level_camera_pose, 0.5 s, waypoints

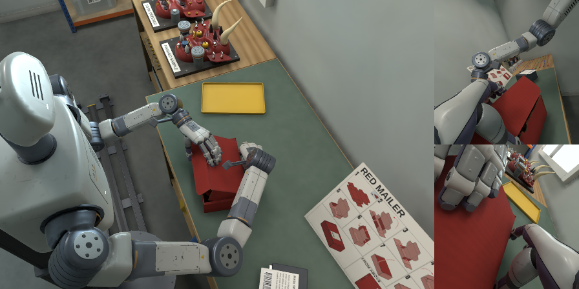R 105 1125 626, 0 100 0, -15 0 99, 96, tips 15 -12 123, 23 98 126, 6 106 125, -10 40 66, -21 39 60. L -52 1050 599, 21 80 -56, -72 52 47, 96, tips 15 12 123, 21 -104 125, 4 -107 126, -12 -107 122, -28 -105 102. Camera 1181, 0 84 54, 100 0 0
R526781406500600500485500599096t500500500i500500500m500500500r500500500l500500500 L487762400521580444428552547096t500500500i500500500m500500500r500500500l500500500

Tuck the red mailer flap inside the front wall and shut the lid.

R526781406500600500484500599096i502499500r500500501 L492764398525583450447555565084t496495501i499512503m500501500r499500500
